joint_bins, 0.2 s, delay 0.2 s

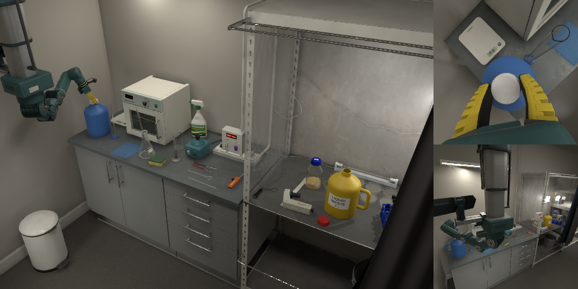R joints 55 53 31 17 -20 -92 62, 238 -577 248, -19 -33 -93, -87 49 0, 53. Torso joints 336. Base. Camera -1813 1051 1369, 47 -72 -51, -84 -54 -1

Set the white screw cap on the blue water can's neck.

128 129 128 128 127 128 128 119 128 128 128 128
